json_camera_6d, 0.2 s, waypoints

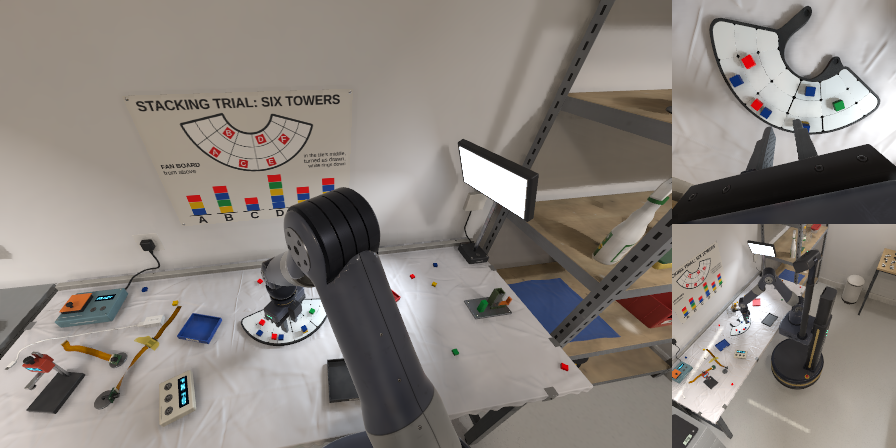R -135 286 752, 0 79 62, 55 -51 66, 28. Base. Head -8 38. Camera 758, 0 -79 -62
{"arm": {"position": [-0.135, 0.286, 0.752], "rotation": [-0.833, -0.345, 0.433, 0.554, -0.514, 0.656], "gripper": 0.028}, "base": [0.000, 0.000, 0.000], "head": [-0.138, 0.662]}

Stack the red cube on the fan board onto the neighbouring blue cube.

{"arm": {"position": [-0.150, 0.289, 0.748], "rotation": [-0.905, -0.265, 0.332, 0.424, -0.558, 0.713], "gripper": 0.028}, "base": [0.000, 0.000, 0.000], "head": [-0.138, 0.662]}
